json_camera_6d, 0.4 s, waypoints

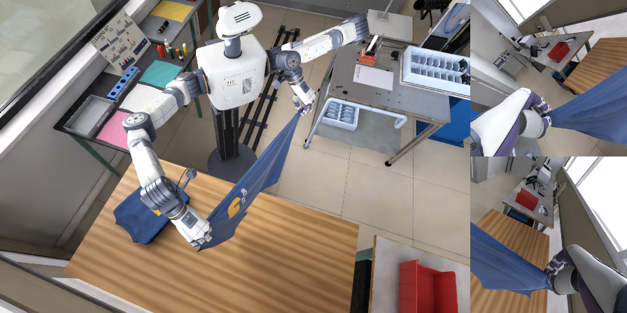R -109 235 775, 1 48 88, 79 54 -30, 0, tips 9 52 119, 18 57 125, 4 63 127, -12 53 122, -28 55 109. L 268 -192 1003, 1 47 88, -79 -54 30, 0, tips 13 -52 119, 19 -60 126, 3 -57 124, -12 -52 122, -28 -54 109. Base. Camera 1333, -1 -48 -88
{"right": {"position": [-0.109, 0.235, 0.775], "rotation": [0.614, -0.696, 0.373, 0.789, 0.536, -0.299], "gripper": 0.000, "thumb": [0.009, 0.052, 0.119], "index": [0.018, 0.057, 0.125], "middle": [0.004, 0.063, 0.127], "ring": [-0.012, 0.053, 0.122], "little": [-0.028, 0.055, 0.109]}, "left": {"position": [0.268, -0.192, 1.003], "rotation": [-0.613, 0.698, -0.371, -0.790, -0.537, 0.295], "gripper": 0.000, "thumb": [0.013, -0.052, 0.119], "index": [0.019, -0.060, 0.126], "middle": [0.003, -0.057, 0.124], "ring": [-0.012, -0.052, 0.122], "little": [-0.028, -0.054, 0.109]}, "base": [0.000, 0.000, 0.000]}

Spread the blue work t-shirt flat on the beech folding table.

{"right": {"position": [-0.107, 0.233, 0.776], "rotation": [0.606, -0.702, 0.374, 0.796, 0.528, -0.297], "gripper": 0.000, "thumb": [0.020, 0.076, 0.104], "index": [0.020, 0.037, 0.116], "middle": [0.005, 0.048, 0.120], "ring": [-0.012, 0.054, 0.122], "little": [-0.028, 0.056, 0.109]}, "left": {"position": [0.269, -0.193, 1.003], "rotation": [-0.609, 0.701, -0.372, -0.793, -0.533, 0.295], "gripper": 0.000, "thumb": [0.020, -0.075, 0.104], "index": [0.020, -0.036, 0.116], "middle": [0.005, -0.047, 0.120], "ring": [-0.012, -0.052, 0.122], "little": [-0.028, -0.054, 0.109]}, "base": [0.000, 0.000, 0.000]}
